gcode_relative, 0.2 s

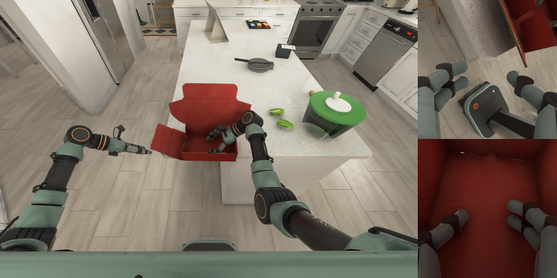R 567 -8 22, 2 70 -71, 99 9 11, 50, tips 0 -34 145, 12 33 146, -12 34 146. L 507 291 54, 23 -67 -70, -48 -71 52, 50, tips 0 34 145, 12 -33 146, -12 -33 146. Base. Head 0 52. Camera 124 2 631, 62 0 -79, 0 -100 0

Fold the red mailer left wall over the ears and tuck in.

T1 G91 G1 X0.4 Y0.2 Z-0.2 A0.0 B0.0 C0.0 S57.4
T1 M100 (thumb) 0.0 0.0 1.0
T2 G91 G1 X27.5 Y14.4 Z-4.1 A4.1 B11.4 C7.8 S50.5
